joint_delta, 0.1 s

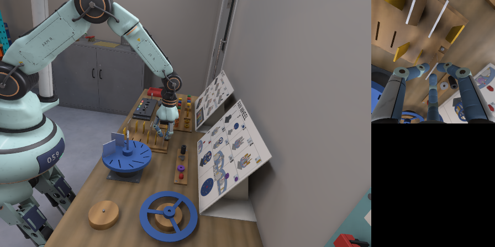R joints -20 35 96 -3 43 16, 487 177 73, 0 0 -100, 100 10 0, 18, tips 0 -17 147, 15 9 147, -15 8 147. Torso joints 295. Base. Camera 607 -606 569, -4 88 -47, 98 12 14

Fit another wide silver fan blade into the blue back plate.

R501503503500492498501t500499500i500500500m500500500
